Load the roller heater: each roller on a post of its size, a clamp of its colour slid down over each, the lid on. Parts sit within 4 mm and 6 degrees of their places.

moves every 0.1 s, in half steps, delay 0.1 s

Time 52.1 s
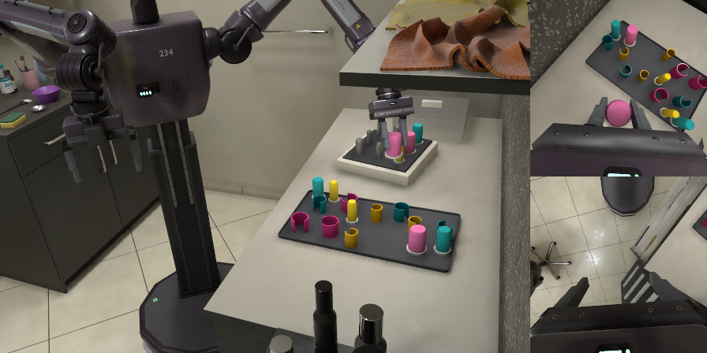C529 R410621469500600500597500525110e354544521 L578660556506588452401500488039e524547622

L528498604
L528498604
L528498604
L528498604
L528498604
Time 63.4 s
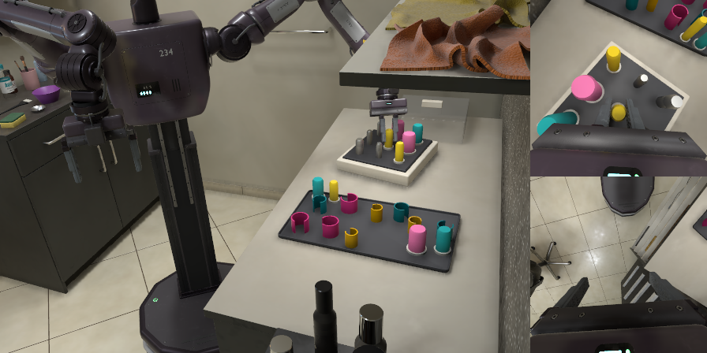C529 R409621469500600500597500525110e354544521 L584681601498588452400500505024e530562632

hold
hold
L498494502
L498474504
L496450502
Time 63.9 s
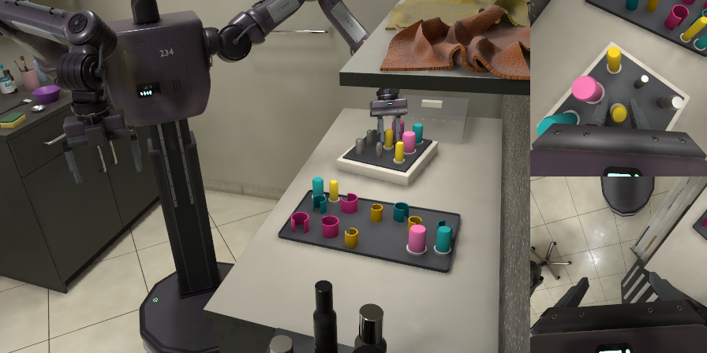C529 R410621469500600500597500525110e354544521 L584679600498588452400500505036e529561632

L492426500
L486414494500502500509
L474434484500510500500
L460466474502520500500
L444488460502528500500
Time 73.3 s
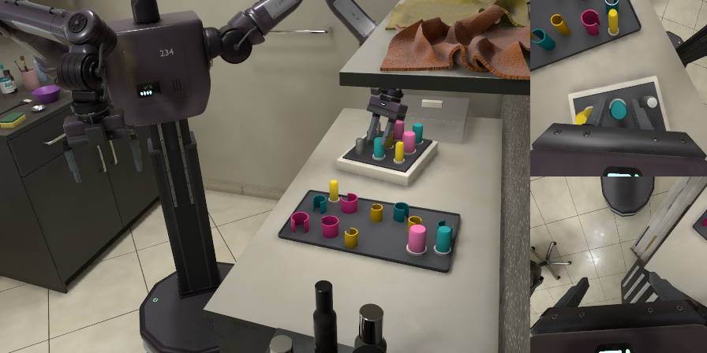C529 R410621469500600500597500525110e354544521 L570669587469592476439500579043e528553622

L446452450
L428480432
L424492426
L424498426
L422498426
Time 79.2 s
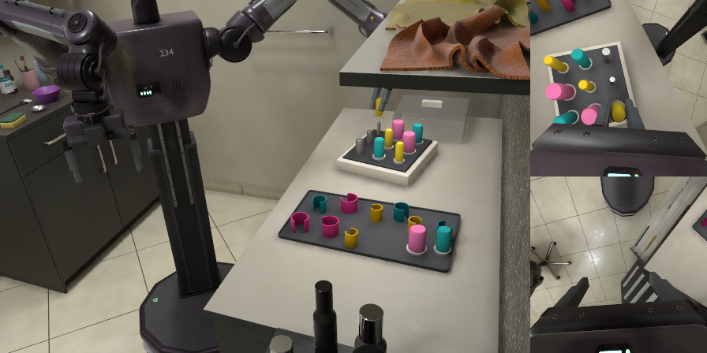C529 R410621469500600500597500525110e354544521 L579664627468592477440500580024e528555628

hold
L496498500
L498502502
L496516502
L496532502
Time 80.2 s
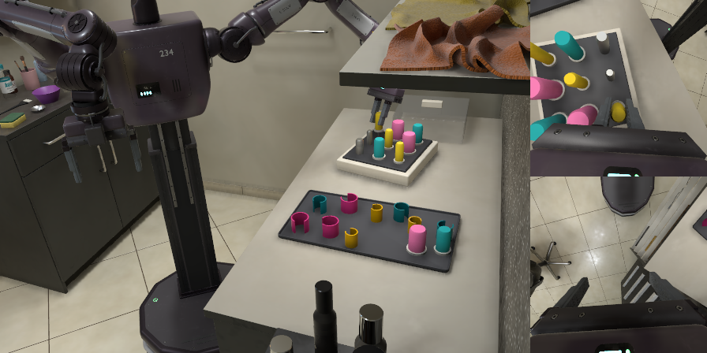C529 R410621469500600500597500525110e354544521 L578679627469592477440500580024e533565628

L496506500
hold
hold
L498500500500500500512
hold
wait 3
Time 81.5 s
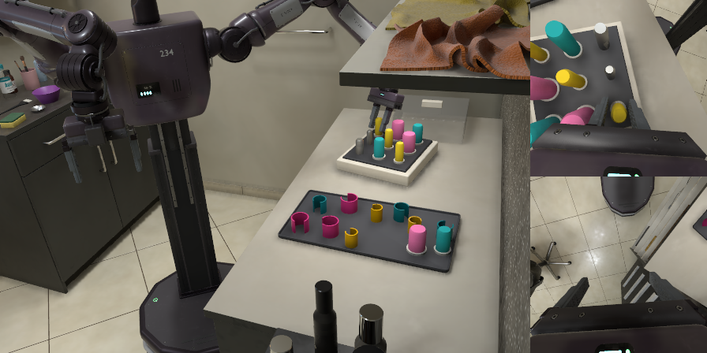C529 R410621469500600500597500525110e354544521 L578681627469592477440500580036e533565628

L498454500
L496430498
L496416494498498500517
L496436484498490500500
L498466474496480502500
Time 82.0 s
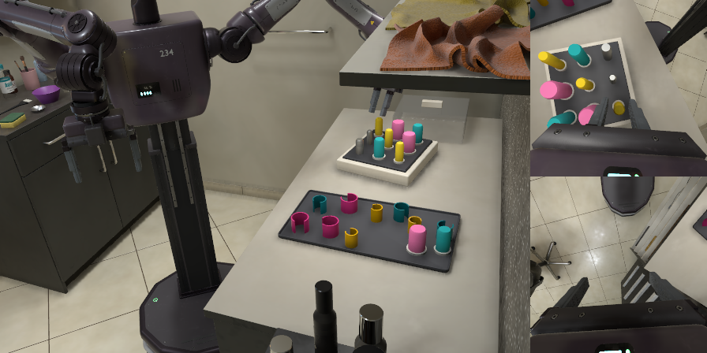C529 R409621469500600500597500525110e354544521 L578664624470592475437500578036e527554628

L500484466494472502500
L500492462494468502500
L500496458494466502500
L498496454494464502500
L498496454494464500500
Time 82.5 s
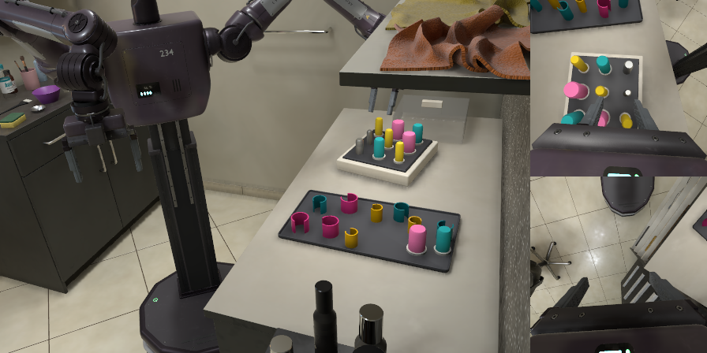C529 R410621469500600500597500525110e354544521 L579662613478590462416502555053e523553635

L498498454494464500500
L500498456494464502500e486508534
L502496456494466502500e488510532
L502496454494466502500e488510526
L500498454494464502500
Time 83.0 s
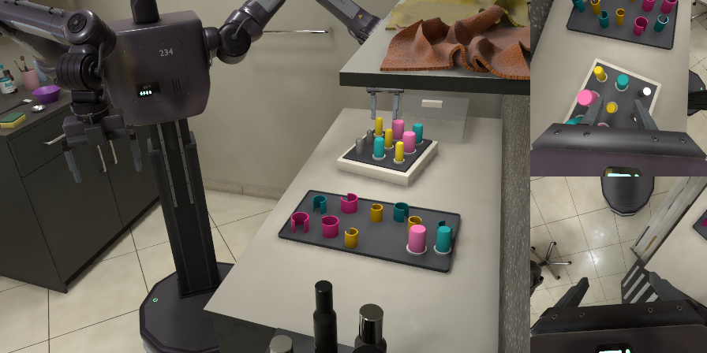C529 R410621469500600500597500525110e354544521 L579662600491587452403503523053e518554643

L500496456494464502500
L500496456494466500500
L500498456494466500500
L500496456494464502500
L500496454494464502500
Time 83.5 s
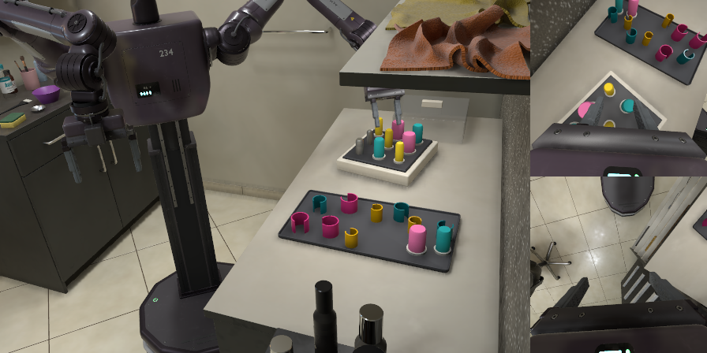C529 R409621469500600500597500525110e354544521 L580662587507584447401502489053e515556649

L500498452494466500500
L500498442496470500500
L498496432496474500500
L498498414498480500500e532526484
L498498400500484500500e544534474
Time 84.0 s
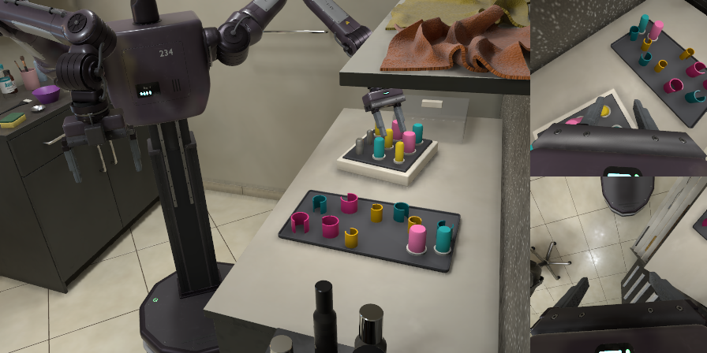C529 R409621469500600500597500525110e354544521 L581662569522582448407500462053e519561649

L496498396500484500500
L496498396500484500500
L496498396500484500500
L496496396500484500500
L494496396500484500500
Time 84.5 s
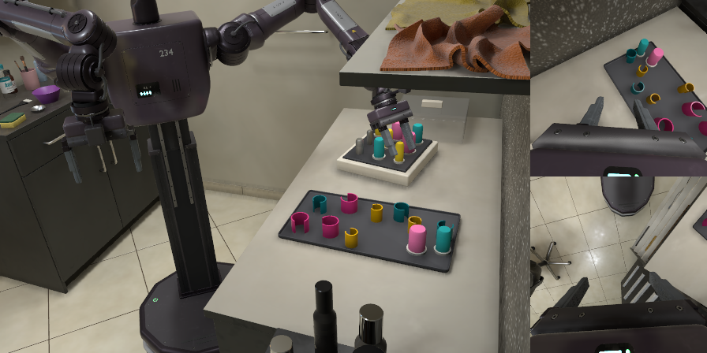C529 R410621469500600500597500525110e354544521 L580662539529583452414500448053e532573636

L496498396500484498500
L496498396500486498500
L496496396500486498500
L496496398500484500500
L496498398500484500500e506592388
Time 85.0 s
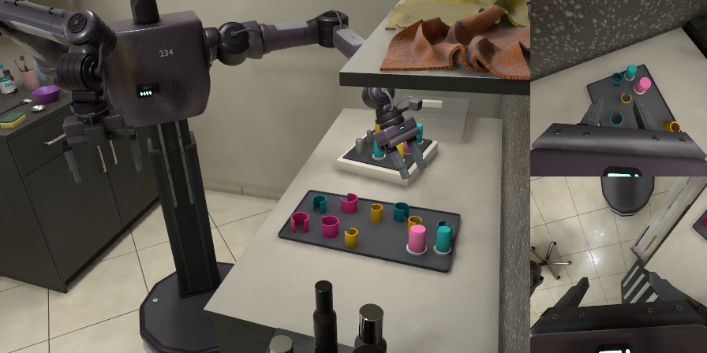C529 R410621469500600500597500525110e354544521 L580662509536583457423500436053e542599613

L496502400500480498500
L494508404500480498500
L492538420500486500500
L494560438
L496562466498500498500
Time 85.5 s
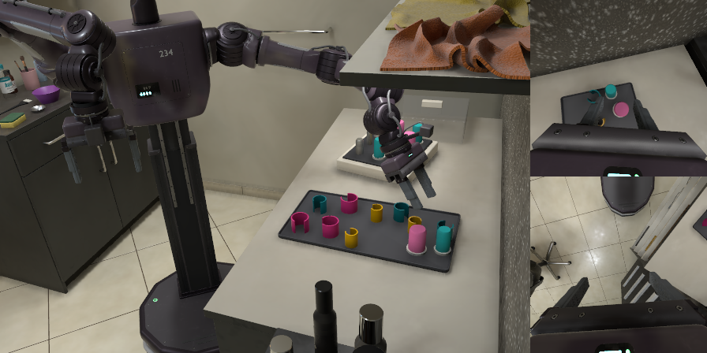C529 R409622468500600500597500525110e353544521 L579670485541583463432500426053e538613586

L498550492
L500528502
hold
hold
hold
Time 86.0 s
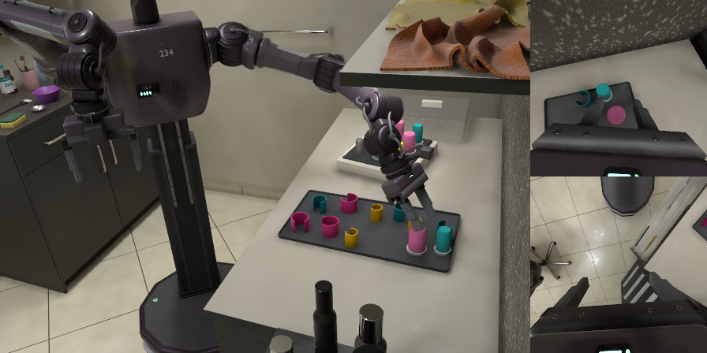C529 R410621469500600500597500525110e353544521 L579677484541583462432500427053e537616585

L498498502500490500500
L498498504500480500500
L496496504500478500500
L496496504500480500500
L498496502500488498500
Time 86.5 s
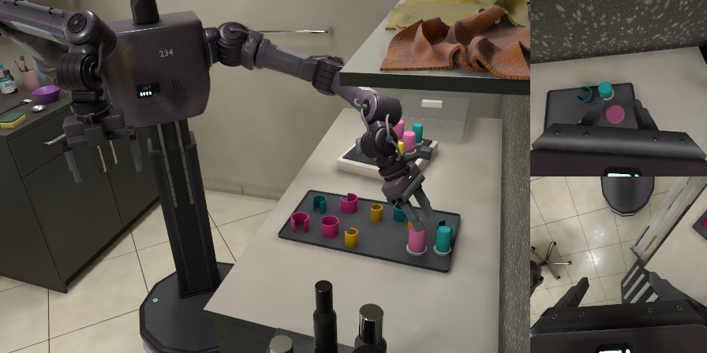C529 R410621469500600500597500525110e354544521 L579677484547583469444500417053e535617582

hold
L498498502500498500500
hold
hold
L498510508
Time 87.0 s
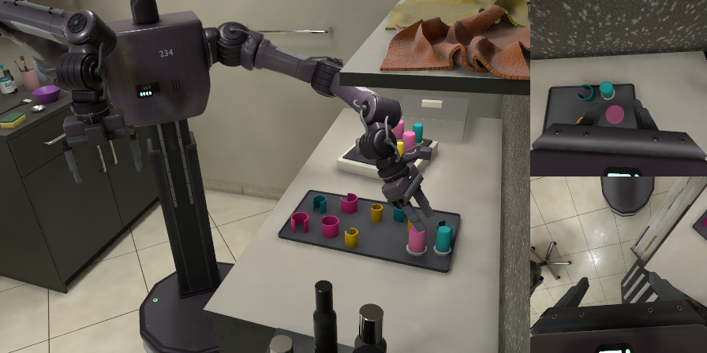C529 R410621469500600500597500525110e354544521 L580677484548583470446500416053e535617581

L498528512
L498544510
L498550506
L498544502
L496534502
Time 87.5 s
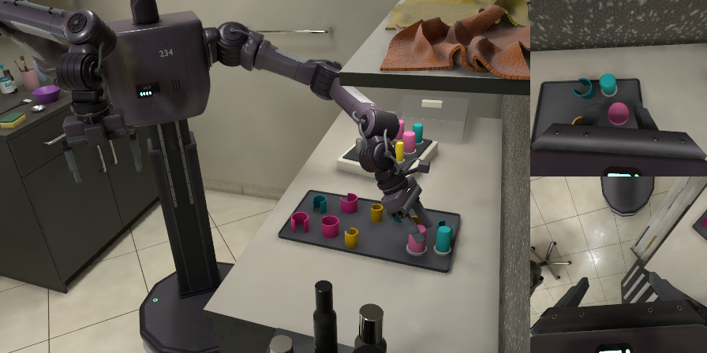C529 R410621469500600500597500525110e354544521 L580689485547583470446500416053e534620582

L496518504
hold
L498496502
L498496502500500500482
hold
hold
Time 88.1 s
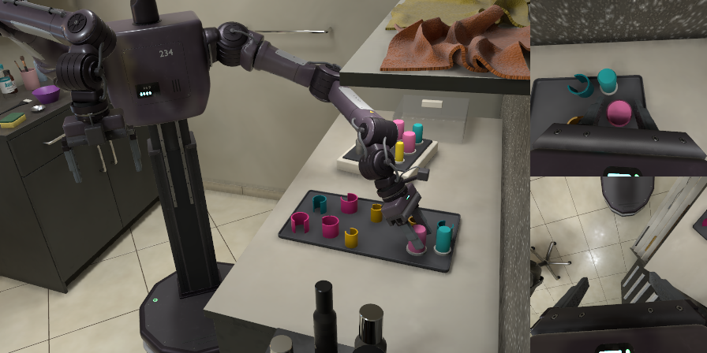C529 R410621469500600500597500525110e354544521 L580691485548583470446500416053e534621582

hold
hold
hold
hold
L498496502498500500494
hold
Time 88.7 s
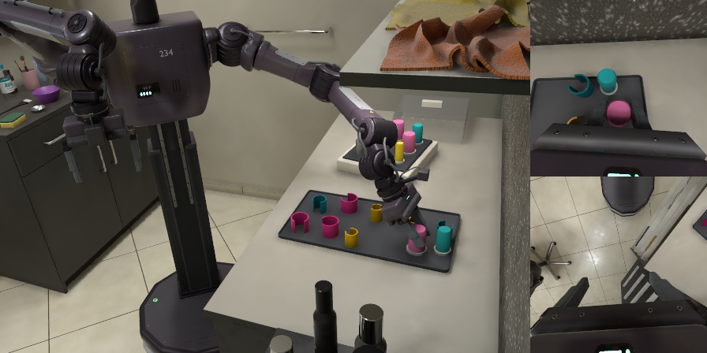C529 R410621469500600500597500525110e354544521 L580691485547583470446500416039e534621582

hold
hold
Le494510492
L496498500e488524496
L496498502e484532498
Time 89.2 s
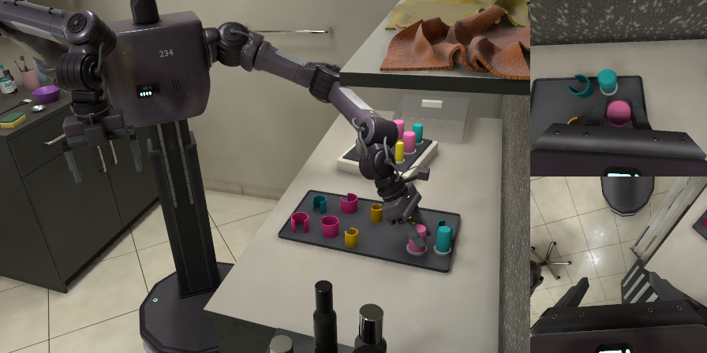C529 R410621469500600500597500525110e354544521 L580691485547583469446500416039e533623583

Le482534498
Le482534498
Le480534498
Le478534496
Le476536496
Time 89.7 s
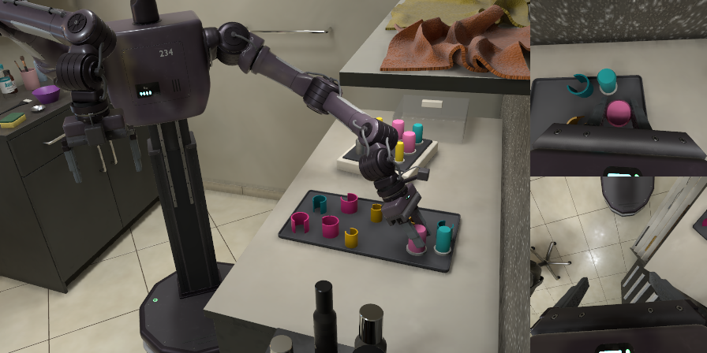C529 R410621469500600500597500525110e353543521 L580691485547583469446500416039e528632584

Le476534494
Le476532494
Le474530492
Le472528492
Le472528492
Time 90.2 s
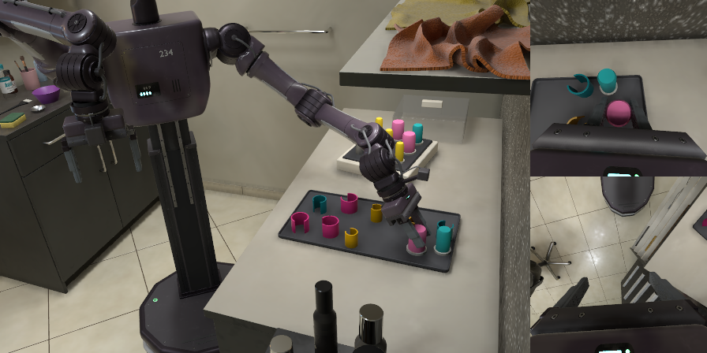C529 R410621469500600500597500525110e354543521 L580691485547583469446500416039e522642584

Le472526490
Le472524488
Le472520488
L498496502e474518486
L498488502e478514486
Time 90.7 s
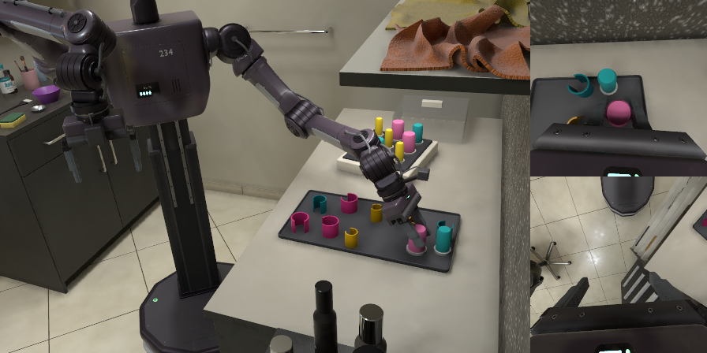C529 R410621469500600500597500525110e354543521 L580691485547583469446500416039e514649583

L498468502e490506488
L496444502e498496486
L498416502e502490480
L496400506e502488474
L494396516e496492474
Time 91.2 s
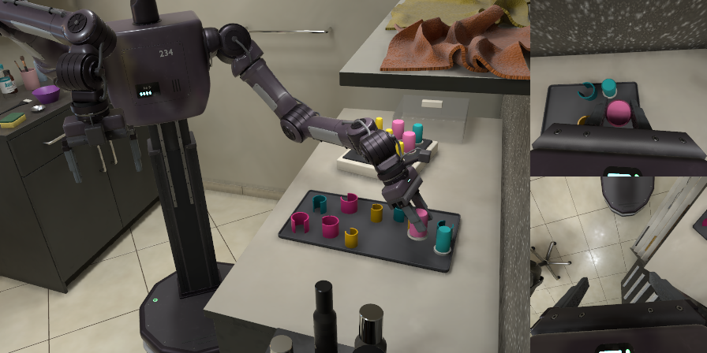C529 R410621469500600500597500525110e354544521 L580674486547582469446500416039e512649580

L492410530502496500500
L492440546502488500500
L490468566500480500500
L488486586500476500500
L486494602500472500500
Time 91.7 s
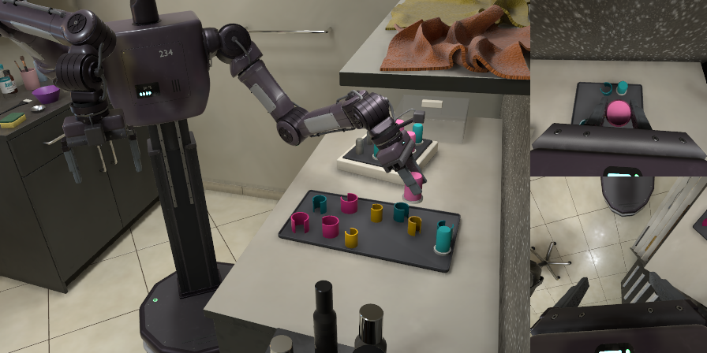C529 R410621469500600500597500525110e354544521 L578660501551583476457500410039e508653583

L484498610500470500500
L482500612500470500500
L482500610502472500500
L484500610502472500500
L484500610500470500500e478514562
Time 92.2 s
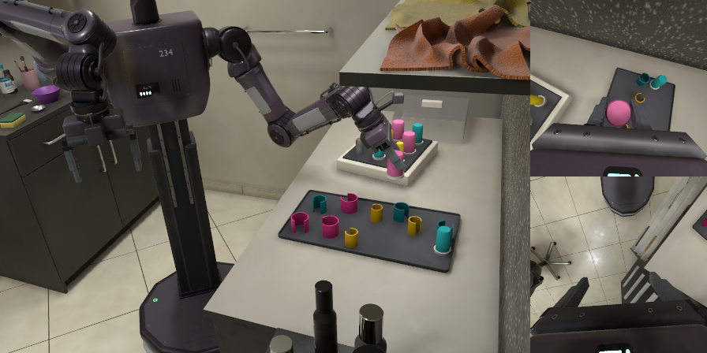C529 R409621469500600500597500525110e354544521 L574660531556582491483500401039e500661599

L482498610500470500500e476512562
L482498612500470500500e474510558
L482500612502470500500e470508556
L482500612502472502500e468504554
L482500610500472500500e464502552
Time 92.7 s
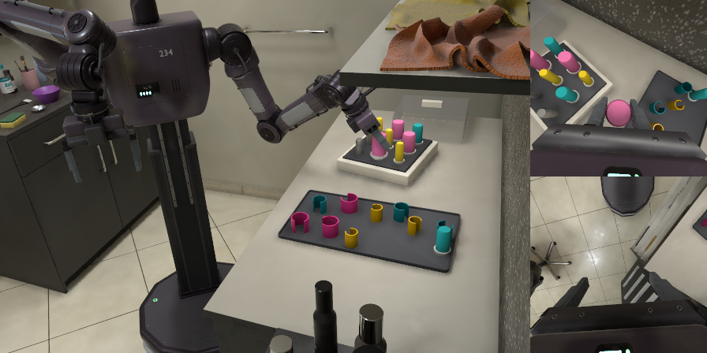C529 R409621469500600500597500525110e354544521 L570660562556583506511500401039e491664616

L482500610500470500500e462502548
L482498610500470500500
L482498610500472500500
L482500602502472500500
L484500584502474500500
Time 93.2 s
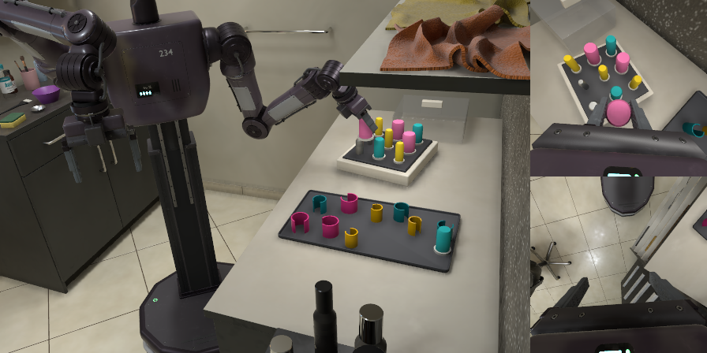C529 R409621469500600500597500525110e354544521 L565660591552583521538500407039e478665627

L488504562500480500500
L494516540
L496522524
L496512512
L496502504
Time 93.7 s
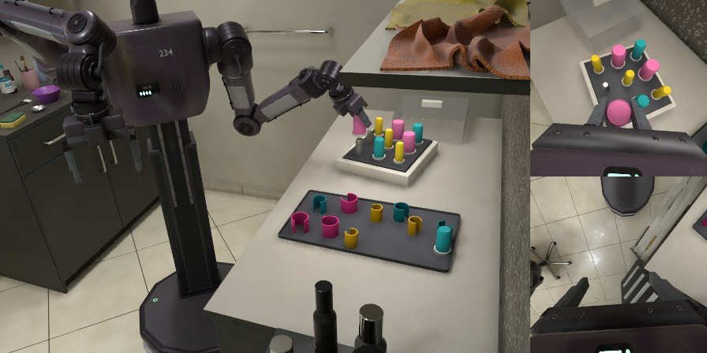C529 R410621469500600500597500525110e354544521 L564664602550583526546500411039e471664631

hold
L498498500
L498504502
L498520504
L498536506
L498548504
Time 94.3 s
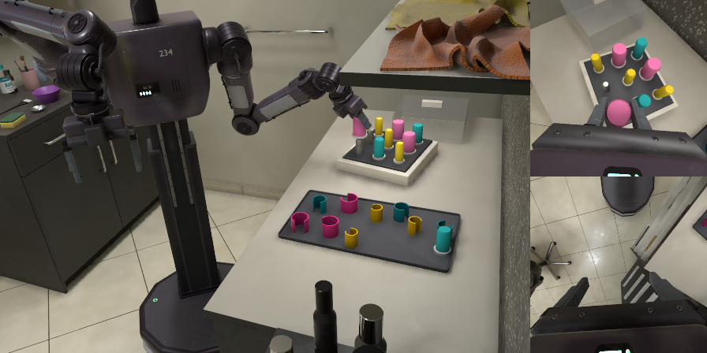C529 R410621469500600500597500525110e354544521 L564667602550583526546500411039e469663633

L498554502
L498556504
L498544504
L496522504
hold
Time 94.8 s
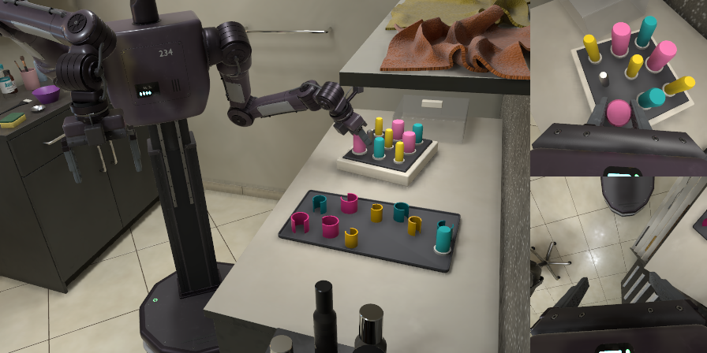C529 R409621469500600500597500525110e354544521 L564680602551582525545500411040e468659642

hold
L498502504500498500512
hold
L498502504500500502500
hold
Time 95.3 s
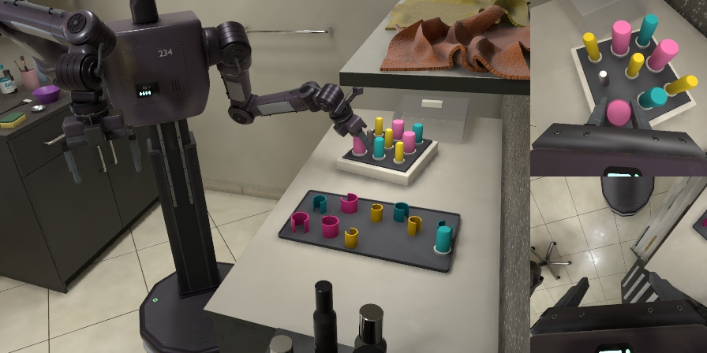C529 R409621469500600500597500525110e354544521 L564680602551582526546500411039e468659642

hold
hold
L498488500
L498468500
L498444500
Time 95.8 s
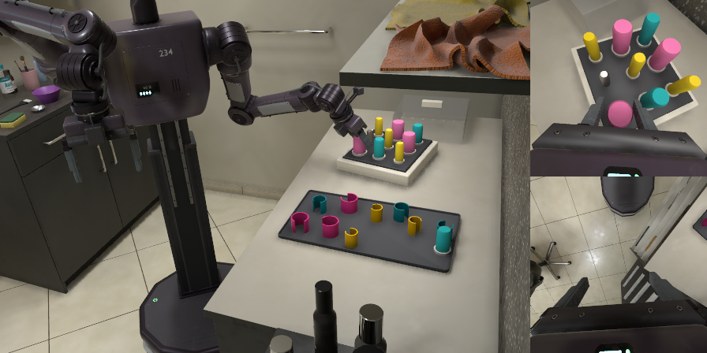C529 R410621469500600500597500525110e354544521 L564679602550583526546500411051e468660639

L498420496
L502418486500502500494
L508444472500510498500
L512472454500520498500
L516490432500528500500
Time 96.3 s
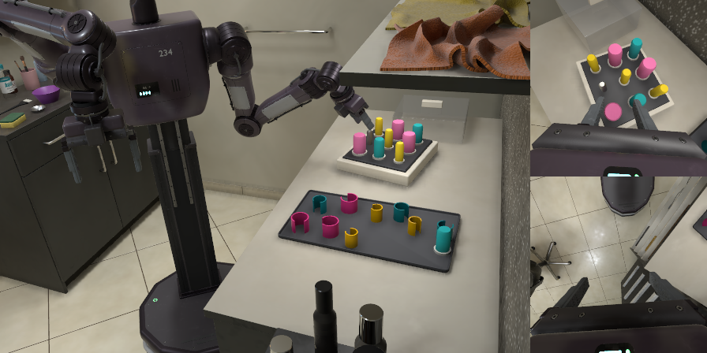C529 R409622469500600500597500525110e354544521 L565662597552582523540500409045e475665627

L522496416500534500500
L524498408500536500500
L524498404500536500500
L524498402500536498500
L522498402500538498500
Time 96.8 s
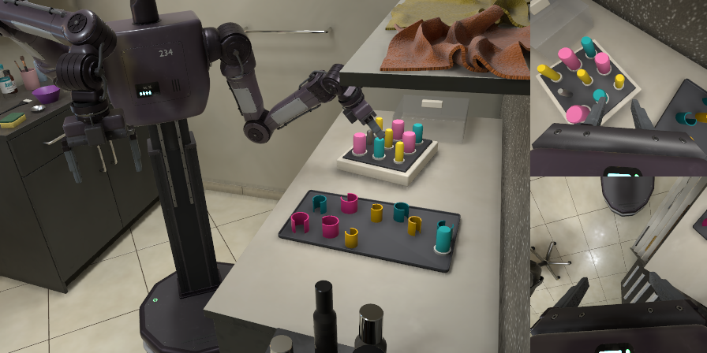C529 R410621469500600500597500525110e354544521 L572662572556583506509501400045e484666615

L522498404498538500500
L522496404498536500500
L522496404498536500500
L520498402500538500500
L520498404500538498500
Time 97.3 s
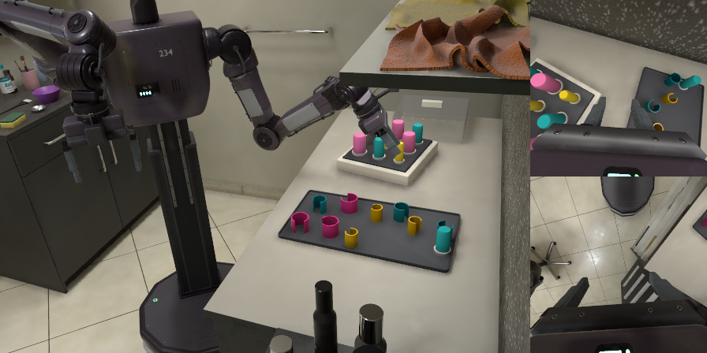C529 R410621469500600500597500525110e354544521 L579662545554583486474500403045e492664598

L520496404498536498500
L520496404498536500500
L520496406498536500500
L520498406498538500500
L520498404500538498500
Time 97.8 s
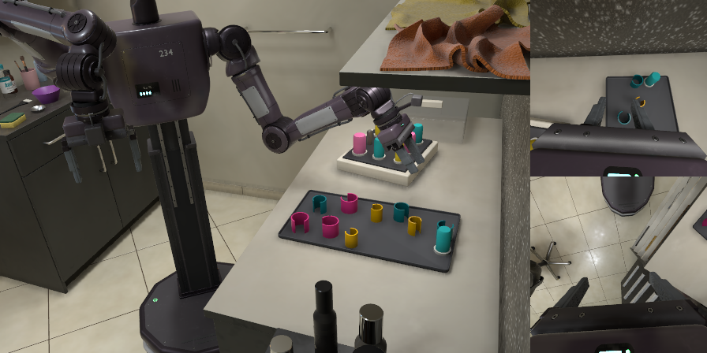C529 R410621469500600500597500525110e354544521 L585662517546583467442500419045e500657581

L518496404500536498500e554450458
L516496412498536500500e558444466
L514498428498534500500e556444476
L510502444498532500500e552446486
L506506458498528500500e546452492
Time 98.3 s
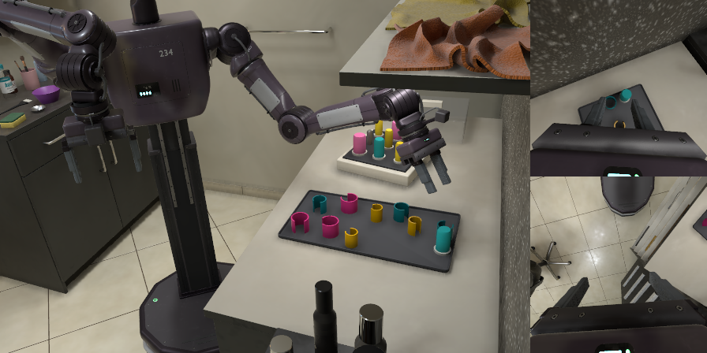C529 R410621469500600500597500525110e354543521 L590662493532583454418501443045e515643573

L504518464500522500500e536460498
L506542460e532464500
L508558462e524472502
L506560480e514486504
L500544496e508494506
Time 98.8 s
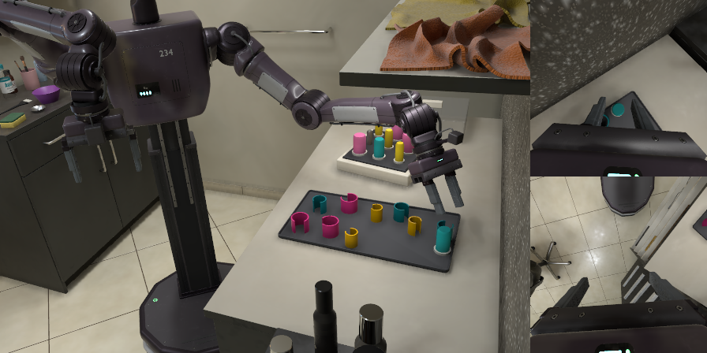C529 R410621469500600500597500525110e353544521 L593673482526583450411500455045e522635573

L498520502
L496502504
hold
hold
hold
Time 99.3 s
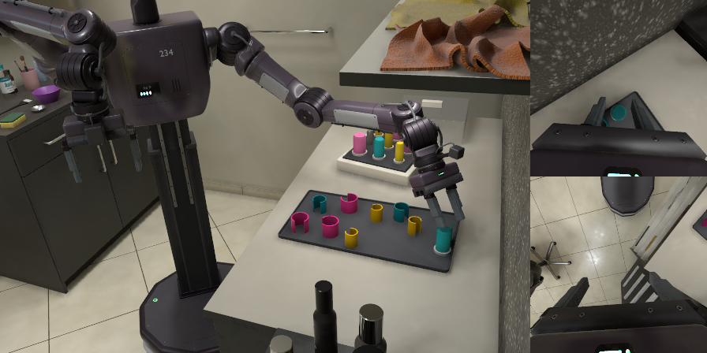C529 R409621469500600500597500525110e353544521 L593678482526583450411500454045e522635574

hold
hold
L494496502
hold
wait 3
Le516480502
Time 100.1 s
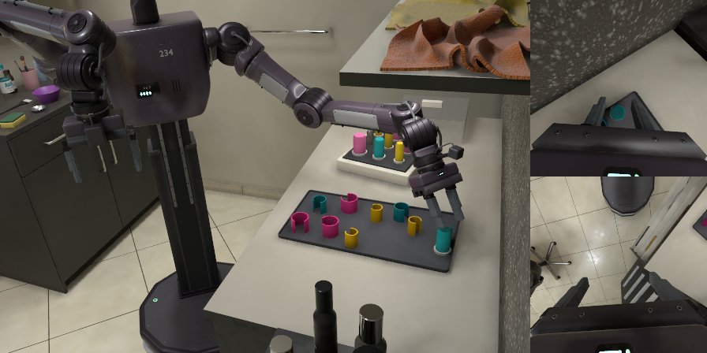C529 R410621469500600500597500525110e353544521 L593678481526583450411500454045e522635574

L496496500e526468508
Le526466508
Le522470506
Le518470504
Le516470502
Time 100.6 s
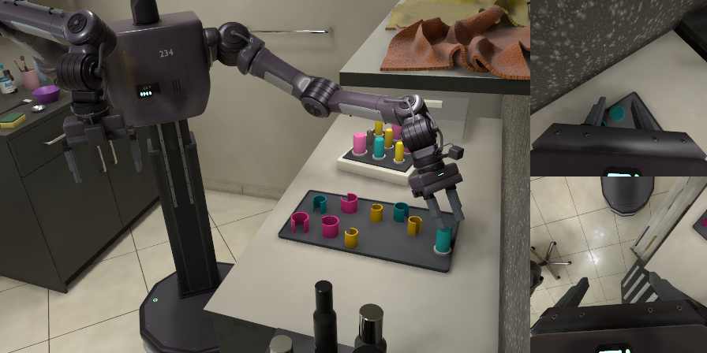C529 R410621469500600500597500525110e353544521 L593678481526583450411500454045e529628578

Le516468500
Le514470500
Le512472498
Le510472496
Le508472496
